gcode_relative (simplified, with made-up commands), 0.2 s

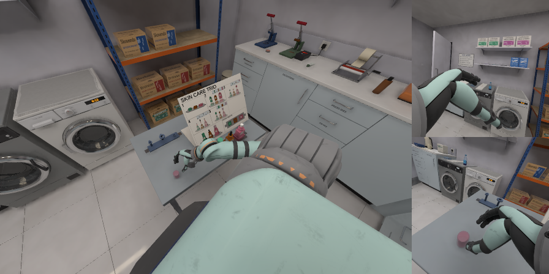R 327 -201 74, 7 49 -87, 99 -14 0, 44, tips 13 11 105, 20 67 105, 5 68 105. L 284 453 470, 65 -61 -46, -76 -51 -40, 81, tips 13 10 103, 18 -89 104, 3 -89 105. Base. Head -49 51. Camera 43 -56 657, 41 -47 -78, -75 -66 1

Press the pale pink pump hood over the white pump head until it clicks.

T1 G91 G1 X2.0 Y5.5 Z-10.9 A0.6 B-0.1 C2.2 S43.4
T2 G91 G1 X0.4 Y-0.4 Z0.0
